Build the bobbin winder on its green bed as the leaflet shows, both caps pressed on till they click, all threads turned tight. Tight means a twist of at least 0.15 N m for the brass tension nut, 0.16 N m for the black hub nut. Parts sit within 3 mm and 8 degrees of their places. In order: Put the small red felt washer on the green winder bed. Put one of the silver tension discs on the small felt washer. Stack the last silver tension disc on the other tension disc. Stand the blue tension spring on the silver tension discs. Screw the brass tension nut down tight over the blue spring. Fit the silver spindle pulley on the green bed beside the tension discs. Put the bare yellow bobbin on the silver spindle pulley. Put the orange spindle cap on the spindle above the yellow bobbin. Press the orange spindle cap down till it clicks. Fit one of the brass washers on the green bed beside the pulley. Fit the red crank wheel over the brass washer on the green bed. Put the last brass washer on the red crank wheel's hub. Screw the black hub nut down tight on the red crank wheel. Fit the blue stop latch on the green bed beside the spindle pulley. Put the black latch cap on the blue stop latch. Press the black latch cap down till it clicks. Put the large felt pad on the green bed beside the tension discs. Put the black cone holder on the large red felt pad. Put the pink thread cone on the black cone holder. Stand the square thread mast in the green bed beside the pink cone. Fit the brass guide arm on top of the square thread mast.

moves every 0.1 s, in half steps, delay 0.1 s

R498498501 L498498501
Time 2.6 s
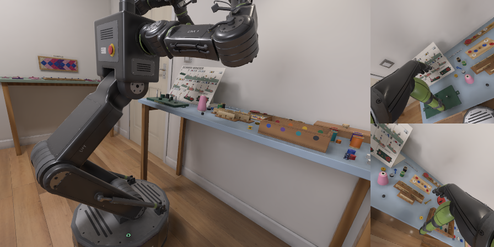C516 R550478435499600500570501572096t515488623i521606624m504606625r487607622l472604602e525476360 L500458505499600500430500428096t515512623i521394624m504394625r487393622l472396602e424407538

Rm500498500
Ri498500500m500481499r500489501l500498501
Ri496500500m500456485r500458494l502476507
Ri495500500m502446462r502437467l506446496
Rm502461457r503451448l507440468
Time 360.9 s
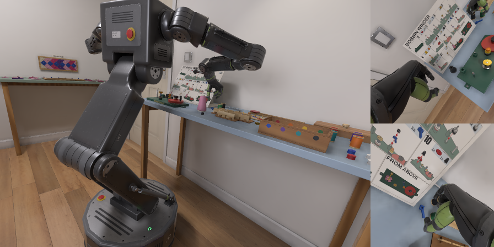C516 R546533520505600493576501565033t516512614i516578610m506543574r490540566l478539560e568474443 L438495583500600501406500466013t515473624i515433625m506456574r490459566l479460560e347468551

R501508502t501510497i501494499
R501508502t501504499i501495500
R501508502
R500510500t500499500
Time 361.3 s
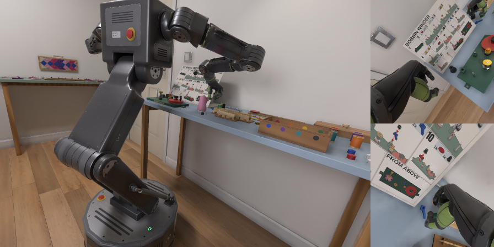C516 R546535520505600493576501565017t517524606i517569608m506543574r490540566l478539560e568475444 L438495583500600501406500466013t515473624i515433625m506456574r490459566l479460560e347468551

R500512500t500502500
R501512502t500503500
R501510502t499500500i500499500
R500510500t500502499i500497498m500500499r500500498l501501499
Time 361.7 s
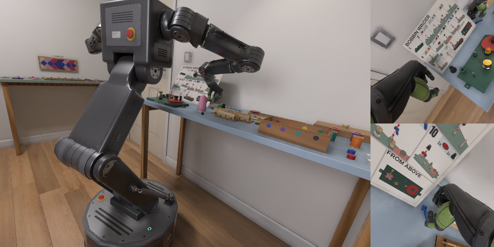C516 R546538521505600493576501565015t517525606i518567608m506543574r490540566l478539560e568476444 L438495583500600501406500466013t515473624i515433625m506456574r490459566l479460560e347468551

R502512499t500502500i499500500m500500501r500500499l501500500
R502512499i500501500m500500501r500500501
R499512498r500500501
R499512498i500501500
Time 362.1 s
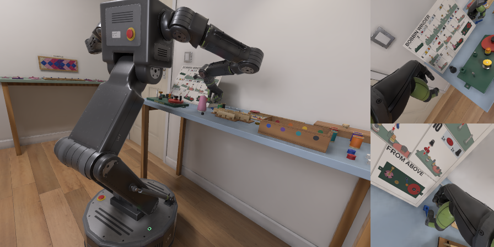C516 R547540521505600493576501565013t517527606i517566607m506543574r490540565l479539559e567478444 L438495583500600501406500466013t515473624i515433625m506456574r490459566l479460560e347468551

R500512497
R500510497
hold
R499500498
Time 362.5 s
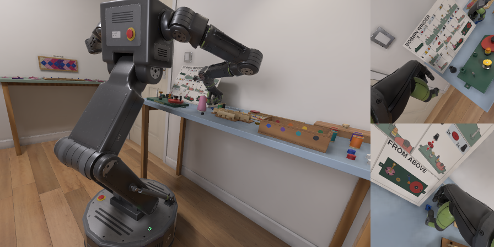C516 R547543521505600493576501565013t517527606i517567608m506543575r490540566l479539560e567479444 L438495583500600501406500466013t515473624i515433625m506456574r490459566l479460560e347468551

hold
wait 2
R500502497e503494500
R500506497501498502500
R502508499
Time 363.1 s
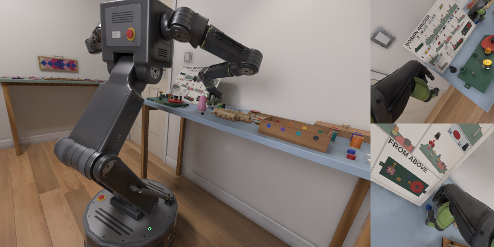C516 R546544521505600493576501565013t517527606i517567608m506543575r490540566l479539560e567479444 L438495583500600501406500466013t515473624i515433625m506456574r490459566l479460560e347468551

R500508497500500500500
R499508498
R500508500
R500508500
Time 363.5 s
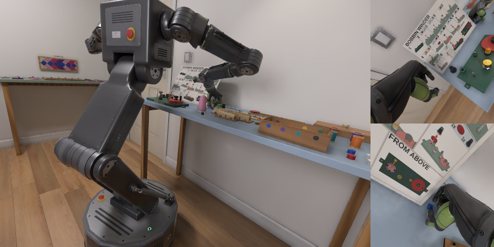C516 R547546521504600494576501565013t517527606i517567608m506543575r490540566l479539560e567479444 L438495583500600501406500466013t515473624i515433625m506456574r490459566l479460560e347468551

R500508497
R499506496
R500504497
R499502498
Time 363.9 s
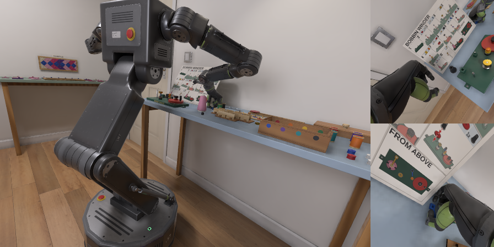C516 R547548521504600494576501565013t517527606i517567608m506543575r490540566l479539560e566480444 L438495583500600501406500466013t515473624i515433625m506456574r490459566l479460560e347468551

R499502498
R499502498
R499502498
R499502498
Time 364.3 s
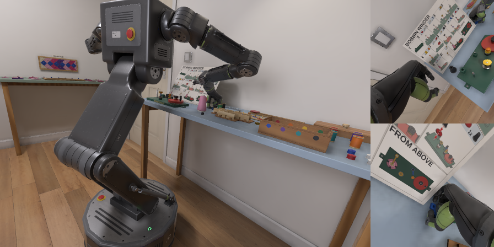C516 R547549521504600494576501565013t517527606i517567607m506543575r490540566l479539560e566480444 L438495583500600501406500466013t515473624i515433625m506456574r490459566l479460560e347468551

R499498498
hold
Ri499500501
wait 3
Rt501505500i501495501
Ri501495500
Ri500495500
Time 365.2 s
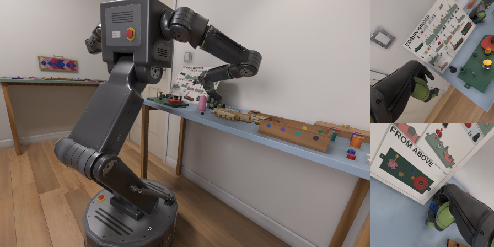C516 R547549521504600494576501565011t517528606i517566608m506543575r490540566l479539560e566480445 L438495583500600501406500466013t515473624i515433625m506456574r490459566l479460560e347468551

Rt500502500i500495500
Ri501495500
Rt500498500i500499500
Rt500501498i500498498m500500498r500500498l500501499
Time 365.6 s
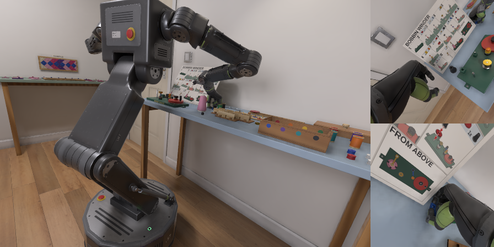C516 R547549521504600494576501565005t518532607i518560608m506543575r490540566l479539560e566480445 L438495583500600501406500466013t515473624i515433625m506456574r490459566l479460560e347468551

Rt500504497i500497497m500500497r500500497l500500497
Ri501496498m500500497r500500497
Rt501505498i501494498m500500497r500500497l501500497
Rm500500497r500500497
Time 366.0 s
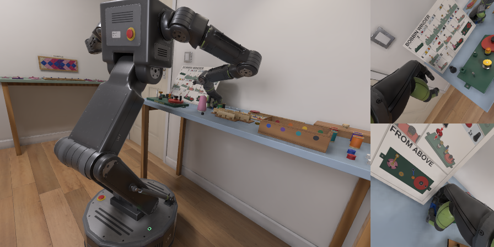C516 R546549521504600494576501565004t518533605i518560607m507543572r490540564l479539557e566481444 L438495583500600501406500466013t515473624i515433625m506456574r490459566l479460560e347468551

Rm500500497r500500497l501501498
Rt500505498m500500497r500500497l500500498
hold
R500496497m500500497r500501497l500500498
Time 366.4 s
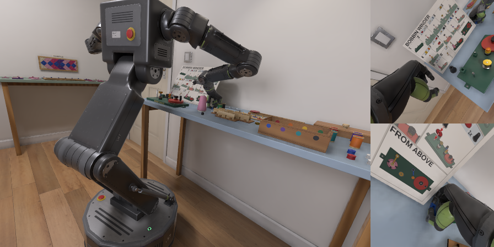C516 R546549521504600494576501565004t519533606i518560607m507543568r490540560l479540555e566480444 L438495583500600501406500466013t515473624i515433625m506456574r490459566l479460560e347468551

R500492497
R500486497m500500497l500501498
R500480497
R500474497m500501498r499501499l500501499
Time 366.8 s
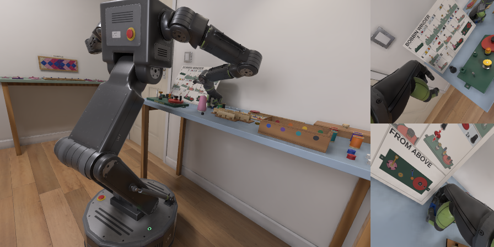C516 R547548521504600494576501565004t518533606i518560608m507544565r491541557l479540552e566480444 L438495583500600501406500466013t515473624i515433625m506456574r490459566l479460560e347468551

R499466498
R499452498
R496438501m500501500r500502499l500501499
R485420506
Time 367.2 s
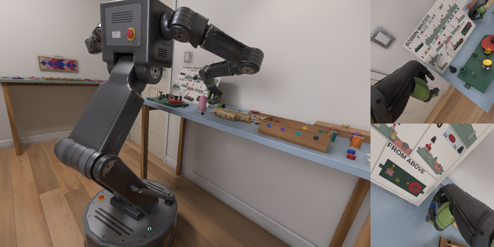C516 R547540521504600494576501565004t518533606i518560608m507544563r490542557l478541551e567477443 L438495583500600501406500466013t515473624i515433625m506456574r490459566l479460560e347468551

R465412513501500502500e505472531
R433424524e496484562
R407448533501498502500e480504591
R393478540e466520606
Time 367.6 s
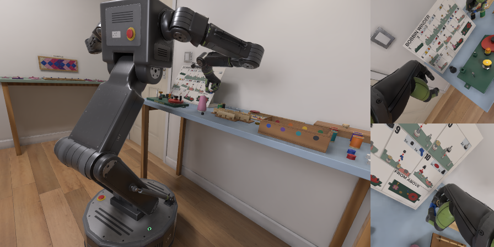C516 R539523524503600495575501566005t518533606i518560608m507545563r490543556l478542550e568473451 L439494583500600501406500466013t515473624i515433625m506456574r490459566l479460560e347467551

R389500541e453530608
R386512541501500502500e439532606
R386518541e435514604
R388520539501498502500e433480605
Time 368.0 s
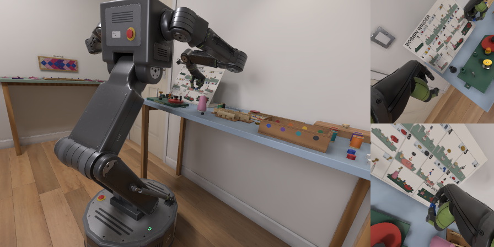C516 R518521532503600495575501566005t518533606i518560608m507545563r490543556l478542550e557478474 L438495583500600501406500466013t515473624i515433625m506456574r490459566l479460560e347467551

R394518537502498503500e434454600
R406518534e431460585
R418518530e433486564
R430518523e438508545
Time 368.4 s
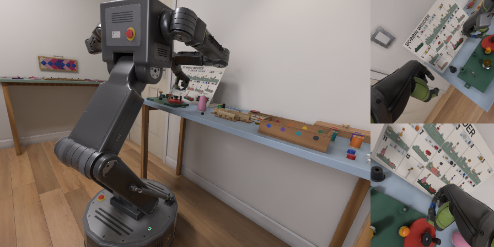C516 R491526541502600496574502567005t518533606i518560608m507545563r490543556l478542550e542472495 L438495583500600500406500466013t515473624i515433625m506456574r490459566l479460560e347468551

R446518517501498502500
R465518510
R481518504
R493512500
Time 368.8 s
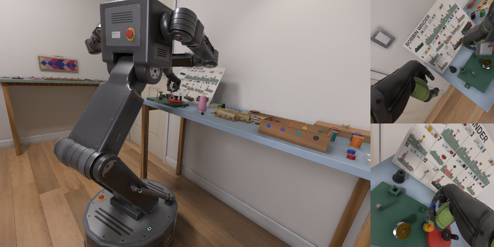C516 R478531546501600496574502567005t518533606i518560608m507545563r490543556l478542550e531474502 L438495583500600501406500466013t515473624i515433625m506456574r490459566l479460560e348468551

R499504498
hold
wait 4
R502498496
hold
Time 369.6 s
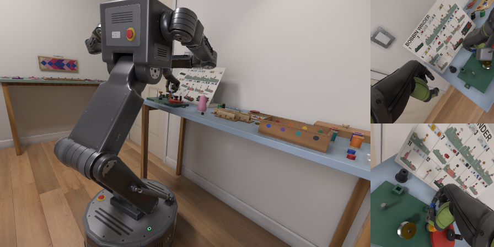C516 R477533546501600496574502567005t518533606i518560608m507545563r490543556l478542550e530476502 L438495583500600501406500466013t515473624i515433625m506456574r490459566l479460560e348468551

hold
R500500497497498492500
R500502497492494486500t499504498i501493496
R500502497493496490500
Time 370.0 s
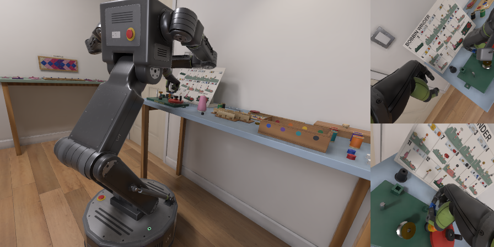C516 R478533546503600495573501568005t518533606i518560608m507545563r490543556l478542550e529475503 L438495583500600501406500466013t515473624i515433625m506456574r490459566l479460560e348468551

R500500497498498497500
hold
hold
hold
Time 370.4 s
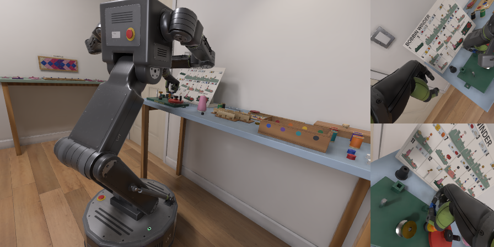C516 R478534545508599492572500570005t518533606i518560608m507545563r490543556l478542550e527475504 L438495583500600501406500466013t515473624i515433625m506456574r490459566l479460560e348468551

R500500497
hold
R500498497
hold
R500498497502502503500
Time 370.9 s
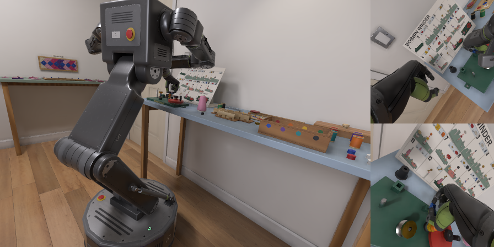C516 R478534545508599492572500570005t518533606i518560608m507545563r490543556l478542550e527475504 L438495583500600501406500466013t515473624i515433625m506456574r490459566l479460560e348468551

R500498497505504504500
R499500496
R500500497501500502500
R500502497
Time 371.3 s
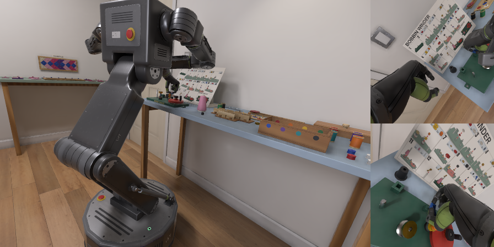C516 R478534545506600494573500568005t518533606i518560608m507545563r490543556l478542550e528476503 L438495583500600501406500466013t515473624i515433625m506456574r490459566l479460560e348468551

hold
R502502499
R500502500
R500506497
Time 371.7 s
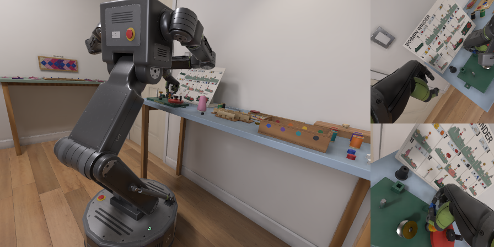C516 R478535545505600494573500569005t518533606i518560608m507545563r490543556l478542550e528476503 L438495583500600501406500466013t515473624i515433625m506456574r490459566l479460560e348468551

R500508497
R500508497
R500508497
R500510497
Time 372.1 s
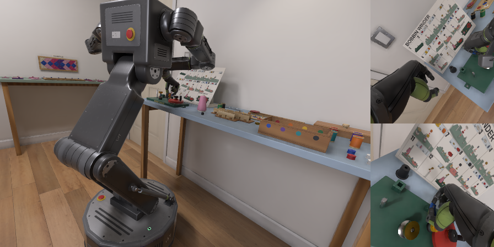C516 R478537545505600494573500569005t518533606i518560608m507545563r490543556l478542550e528477503 L438495583500600501406500466013t515473624i515433625m506456574r490459566l479460560e348468551

R500510497
hold
hold
hold
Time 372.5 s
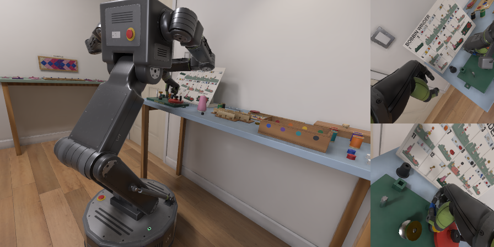C516 R478539545506600494573500568005t518533606i518560608m507545563r490543556l478542550e528478503 L438495583500600501406500466013t515473624i515433625m506456574r490459566l479460560e348468551

Rt500502499i501496498
Rt501500500i500499500
Rt500498501i500502500
Rt500495500i500504500
Rt499493501i499507499m500499503r500499502l500499501
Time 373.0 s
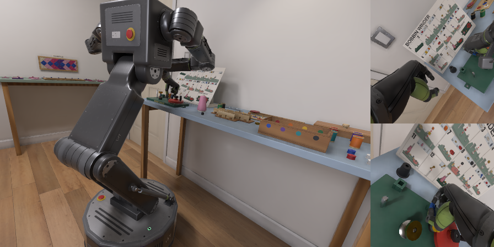C516 R478539545505600494573500569007t518531607i518561608m507545563r490543556l478542550e528478503 L438495583500600501406500466013t515473624i515433625m506456574r490459566l479460560e348468551

Rt499496500i499505500m500499507r500496504l501498505
Rm500498507r500499505l500499504
Rm500500506r500499503l501498504
Rm500500504r500501504l501499504
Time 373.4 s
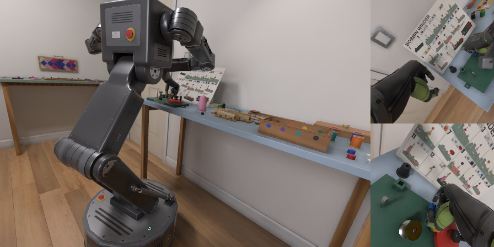C516 R478539545505600494573500569014t517526607i517567608m507543570r490541560l478540555e528478503 L438495583500600501406500466013t515473624i515433625m506456574r490459566l479460560e348468551

Rm500500503l501499504
R500494497r500501503
R502490496r500500502e500490503
R503486498l500500501e501486504
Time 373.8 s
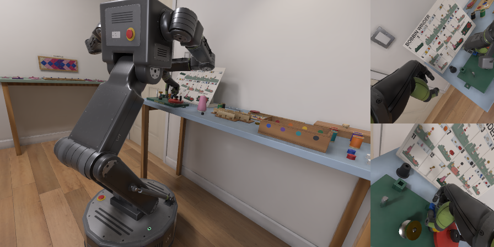C516 R478538545505600494573500569014t517526607i517567608m507543573r490541564l479539559e528478503 L438495583500600501406500466013t515473624i515433625m506456574r490459566l479460560e348468551

R502482499r500499501
R500480497r500499501
R500480497
R500488497
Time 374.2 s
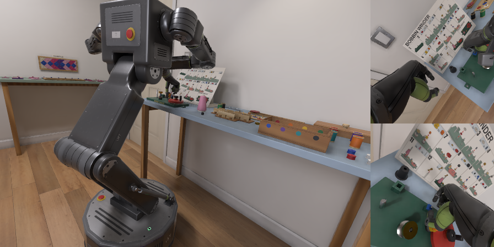C516 R478534545505600494573500569014t517526607i517567608m507543574r490540566l479539560e528476503 L438495583500600501406500466013t515473624i515433625m506456574r490459566l479460560e348468551

R500494497
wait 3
Rt500498504i499504506
Rt501488513i498515515
Rt500475517i498529516
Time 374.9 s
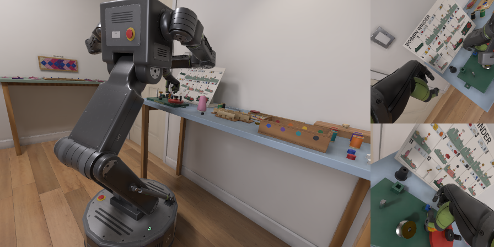C516 R478534545506600494573500569015t517526608i517568610m507543574r490540566l479539560e528475503 L438495583500600501406500466013t515473624i515433625m506456574r490459566l479460560e348468551

Rt499468511i500531507
Rt499475503
Rt498487499i500509498
Rt498495499
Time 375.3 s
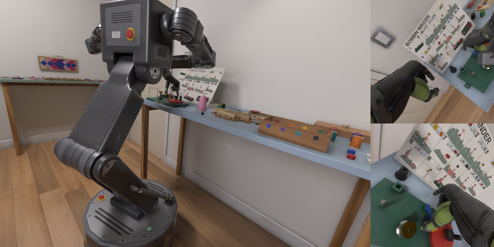C516 R478534545506600494573500569065t517493624i515603624m507543574r490540566l479539560e528475503 L438495583500600501406500466013t515473624i515433625m506456574r490459566l479460560e348468551

Ri500501500
hold
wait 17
R500484497t500506501i500488502
R503468498t500511501i500482502
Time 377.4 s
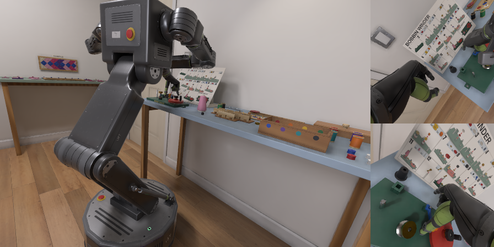C516 R478533545506600494573500569071t515488623i515605624m507543574r490540566l479539560e528475503 L438495583500600501406500466013t515473624i515433625m506456574r490459566l479460560e348468551

R514450495500490500500t500514501i500484501
R529440489501478502500t500512500i500488500
R558442478501468502500t500512500i500488500e577452459
R581454466501460502500t500512500i500488500e604446429
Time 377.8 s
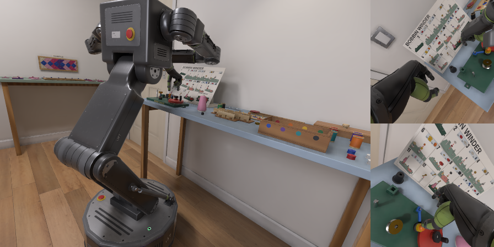C516 R482523544505600495565500576044t515505624i515584625m507543574r490540566l479539560e534470502 L438495583500600500406500466013t515473624i515433625m506456574r490459566l479460560e348468551

R592466456501456502500t500512500i500488500
R591478449500454503500t500510500i500489500
R587488442500454503500t500509500i500495500
R580492437501454502500t500509500i500496500
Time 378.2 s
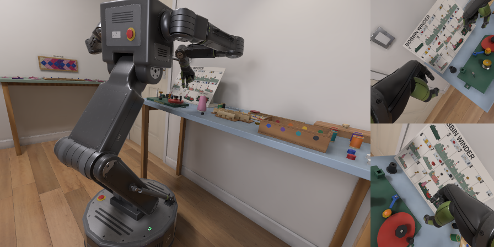C516 R502516535505600498536500593023t515519625i515569626m507543574r490540566l479539560e557460481 L439495583500600500406500466013t515473624i515433625m506456574r490459566l479460560e348468551

R571496431500454503500t500501499i500495499
R566496427500454503500t501505499i501491498m500500498r500500498l500501498e540476340
R557498422500454503500t500501500i500499500m500500501r499500500l500501500e521474344
R548498416500454503500t500506499i500498499m499500500r500500499l500500499
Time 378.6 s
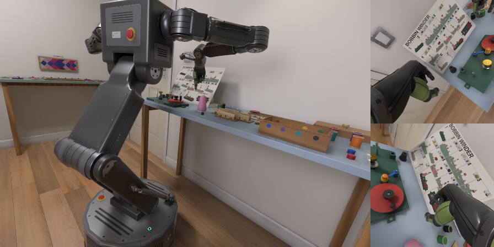C516 R516516523504600500506500600015t515524624i516563625m507543573r490540565l479539559e571456448 L438495583500600501406500466013t515473624i515433625m506456574r490459566l479460560e347468551

R538496413500454503500t500502501i499504501m499500501r500500501l500500501
R531498410500454503500t500502500i500499500
R521502406498452501500t500498501i499503501m500500501
R514508403498452501500t500499500
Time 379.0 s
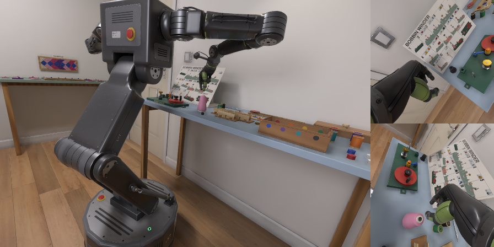C516 R526516501502600501467500594011t515528624i516564625m506543574r490540566l478539559e569453415 L439495583500600501406500466013t515473624i515433625m506456574r490459566l479460560e347468551

R506520402497454502500
R500534404497454502500i500501500
R495552415497454502500i500501500
R493564429496458501500
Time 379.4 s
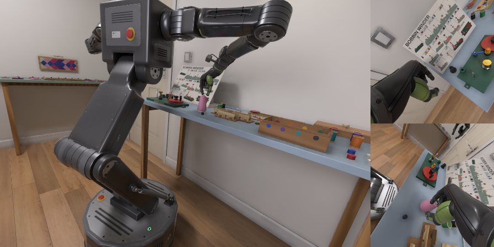C516 R527521481500600501437499577013t515527624i515566625m506543574r490540566l478539559e559454394 L438495583500600501406500466013t515473624i515433625m506456574r490459566l479460560e348468551

R494568450496466501500
R497562472497472500500
R499550488497480500500
R499536496497488500500
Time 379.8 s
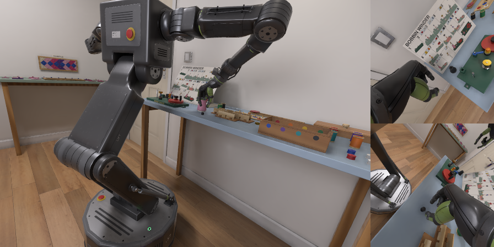C516 R526535472499600500420500560013t515527624i515566625m506543574r490540566l478539559e559454393 L438495583500600501406500466013t515473624i515433625m506456574r490459566l479460560e348468551

R499520498500494500500
R499508498
hold
hold
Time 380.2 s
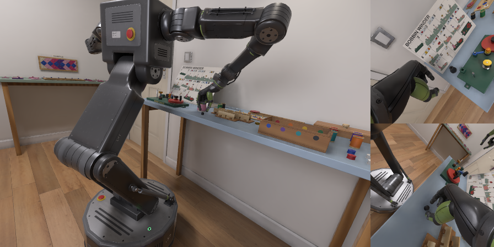C516 R526539472499600499418499557013t515527624i515566625m506543574r490540566l478539559e561455397 L439495583500600501406500466013t515473624i515433625m506456574r490459566l479460560e348468551

hold
hold
hold
R498498501
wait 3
R497506500500498500500
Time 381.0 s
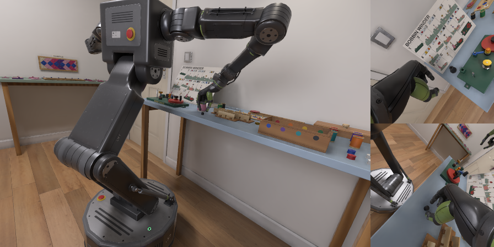C516 R526539472499600499418500557013t515527624i515566625m506543574r490540566l478539559e561455397 L439495583500600501406500466013t515473624i515433625m506456574r490459566l479460560e348468551

R496514498
R496516498
R499514498
R499510498
